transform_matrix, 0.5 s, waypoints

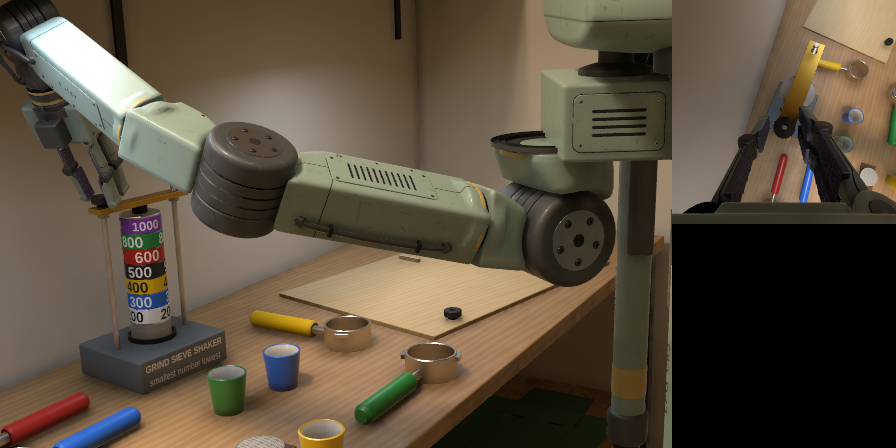R 805 -139 282, -10 -46 -88, -97 22 0, 36. Base. Camera 353 1058 509, 11 -97 -23, -99 -10 -5
matrix: -0.198 -0.975 -0.104 0.805 -0.860 0.224 -0.459 -0.139 0.470 -0.001 -0.883 0.282; gripper: 0.036
base: 0.000 0.000 0.000

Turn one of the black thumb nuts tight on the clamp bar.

matrix: 0.623 -0.706 0.335 0.804 -0.625 -0.708 -0.328 -0.140 0.469 -0.005 -0.883 0.283
